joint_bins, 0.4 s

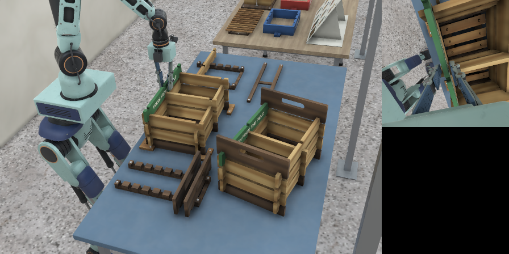R joints -46 9 -19 129 4 43 -67, 339 165 983, 0 0 -100, 100 2 0, 26. Torso joints 373. Base. Camera 1044 -1219 1944, -32 72 -61, 93 35 -7

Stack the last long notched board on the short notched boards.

122 115 132 110 120 158 145 49 128 128 128 128
